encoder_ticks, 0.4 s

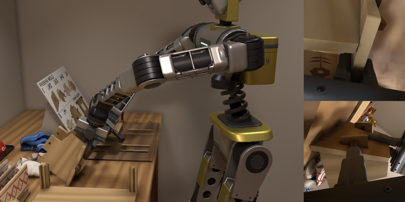R joints 52 39 -102 62 23 44 78, 505 -120 823, 39 90 -20, -63 42 65, 0. L joints 83 4 -119 69 69 -49 158, 543 -14 840, 39 -9 -92, -89 22 -39, 11. Torso joints 467. Base. Camera 524 1277 1388, -17 -95 -27, -98 17 0
2645,2495,888,2753,2314,2554,2932,0,2991,2092,696,2838,2828,1493,3841,11,467,0,0,2048

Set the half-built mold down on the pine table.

2645,2510,887,2757,2310,2567,2936,0,2988,2081,696,2832,2834,1488,3835,0,467,0,0,2048
